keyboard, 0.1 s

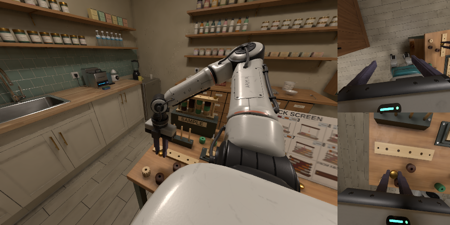R -36 429 383, -1 100 0, 89 1 -46, 29. L -299 34 -33, 0 100 0, 45 0 89, 128. Base. Head -63 29. Camera 525, 0 48 88, 100 0 0

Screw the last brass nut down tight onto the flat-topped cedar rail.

R> d10 r8 w3 q7 x29
